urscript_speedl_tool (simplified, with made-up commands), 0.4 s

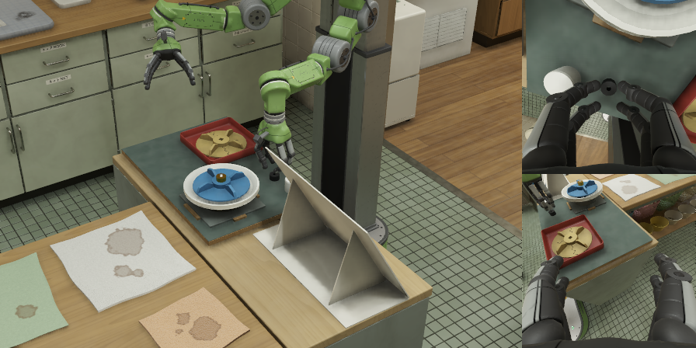R -299 1198 2351, 11 59 -80, -99 5 -10, 126, tips 18 -74 147, 18 74 147, -18 74 147, -18 -74 147. L 33 1283 1989, 0 100 0, -78 0 62, 24, tips 18 20 147, 18 -20 147, -18 -20 147, -18 20 147. Base. Camera 1353, 0 55 83, 100 0 0

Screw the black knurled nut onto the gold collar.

right: speedl(in_tool([0.000, 0.000, 0.000, 0.00, 0.00, 0.00]), a=5)
right: rq_move(0)
right: set_thumb([0.000, 0.000, 0.000])
right: set_index([0.000, 0.000, 0.000])
right: set_middle([0.000, 0.000, 0.000])
right: set_ring([0.000, 0.000, 0.000])
left: speedl(in_tool([0.000, -0.001, 0.058, 0.00, 0.00, 0.00]), a=5)
left: rq_move(226)
left: set_thumb([0.000, -0.013, 0.000])
left: set_index([0.000, 0.013, 0.000])
left: set_middle([0.000, 0.016, 0.000])
left: set_ring([0.000, -0.014, 0.000])
set_base([0.000, 0.000, 0.000])
